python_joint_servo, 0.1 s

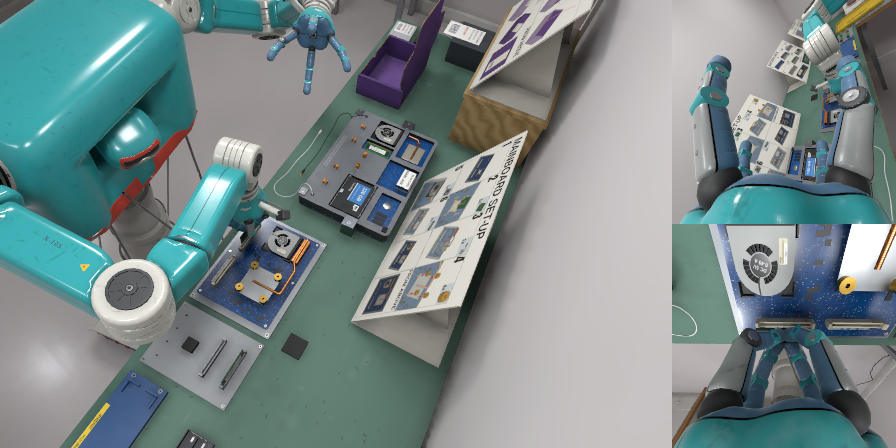R joints 85 26 -75 107 -95 88 57, 357 -13 58, 0 0 -100, -76 -65 0, 2, tips 0 -7 122, 7 0 123, 0 8 123, -8 0 123. L joints 16 57 15 128 -58 55 -119, 380 231 315, 31 -95 -7, -95 -31 5, 126, tips 0 73 123, 73 0 123, 0 -73 123, -73 0 123. Torso joints 382. Base. Camera 661 -440 866, -14 53 -84, 92 37 8
right.servo_j([1.485, 0.459, -1.310, 1.866, -1.665, 1.535, 0.990])
right.gripper.move(0.002)
right.move_thumb(0.000, -0.007, 0.122)
right.move_index(0.007, 0.000, 0.123)
right.move_middle(0.000, 0.008, 0.123)
right.move_ring(-0.008, 0.000, 0.123)
left.servo_j([0.284, 1.000, 0.270, 2.227, -1.010, 0.964, -2.072])
left.gripper.move(0.126)
left.move_thumb(0.000, 0.073, 0.123)
left.move_index(0.073, 0.000, 0.123)
left.move_middle(0.000, -0.073, 0.123)
left.move_ring(-0.073, 0.000, 0.123)
torso.move(0.382)
base.move(0.000, 0.000, 0.000)

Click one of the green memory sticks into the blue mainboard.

right.servo_j([1.487, 0.455, -1.312, 1.859, -1.660, 1.540, 0.987])
right.gripper.move(0.000)
right.move_thumb(0.000, 0.012, 0.110)
right.move_index(-0.020, 0.000, 0.100)
right.move_middle(0.000, -0.021, 0.101)
right.move_ring(0.021, 0.000, 0.101)
